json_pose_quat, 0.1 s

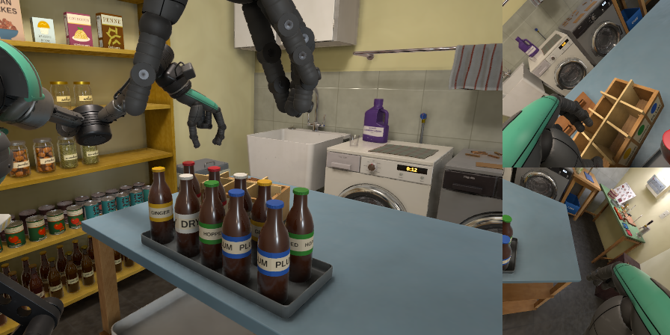R 400 -300 356, 0 0 -100, 100 0 0, 96, tips 15 -12 123, 21 106 124, 4 106 125, -13 107 122, -28 104 102. L 464 281 223, 3 1 -100, -91 -40 -3, 43, tips 15 -18 125, 24 -76 126, 6 -76 125, -10 -40 66, -22 -39 59. Base. Camera 359 -559 368, 25 94 -25, 97 -25 1
{"right": {"position": [0.400, -0.300, 0.356], "rotation": [0.001, -0.707, -0.707, 0.000], "gripper": 0.096, "thumb": [0.015, -0.012, 0.123], "index": [0.021, 0.106, 0.124], "middle": [0.004, 0.106, 0.125], "ring": [-0.013, 0.107, 0.122], "little": [-0.028, 0.104, 0.102]}, "left": {"position": [0.464, 0.281, 0.223], "rotation": [0.011, -0.838, 0.546, -0.009], "gripper": 0.043, "thumb": [0.015, -0.018, 0.125], "index": [0.024, -0.076, 0.126], "middle": [0.006, -0.076, 0.125], "ring": [-0.010, -0.040, 0.066], "little": [-0.022, -0.039, 0.059]}, "base": [0.000, 0.000, 0.000]}

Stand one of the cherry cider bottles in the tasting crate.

{"right": {"position": [0.399, -0.300, 0.356]}, "left": {"position": [0.441, 0.262, 0.221], "rotation": [0.006, -0.790, 0.613, -0.005], "little": [-0.021, -0.039, 0.060]}}
